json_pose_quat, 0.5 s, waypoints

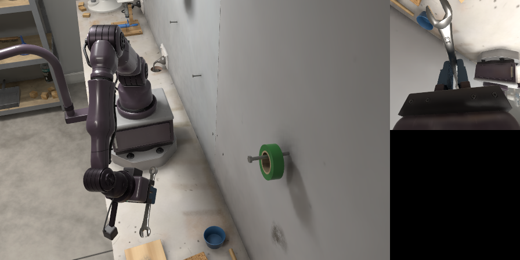R 384 -35 196, -29 52 -80, -55 -77 -31, 13. Camera 972 -75 909, -73 20 -66, 27 96 -1
{"arm": {"position": [0.384, -0.035, 0.196], "rotation": [0.227, -0.916, 0.248, 0.220], "gripper": 0.013}}

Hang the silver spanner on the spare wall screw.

{"arm": {"position": [0.485, 0.009, 0.309], "rotation": [0.372, -0.756, 0.402, 0.359], "gripper": 0.000}}
